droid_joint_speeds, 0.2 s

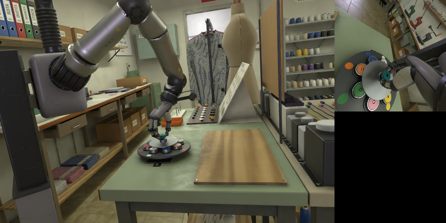R joints 140 36 5 116 -41 -70 -163, 309 -262 62, -1 0 -100, -100 -6 1, 25, tips 12 20 104, 20 58 105, 6 57 105, -8 34 52. Torso joints 805. Base. Camera -76 -975 304, 49 85 -20, 85 -52 -11

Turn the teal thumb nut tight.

[-0.04, 0.07, 0.28, 0.29, -0.80, -0.14, -0.29, 0.86, 0.005, 0.038, -0.007, -0.003, -0.020, -0.005, -0.002, -0.018, -0.004, 0.000, 0.003, -0.016, 0.001, 0.000, 0.000, 0.00]
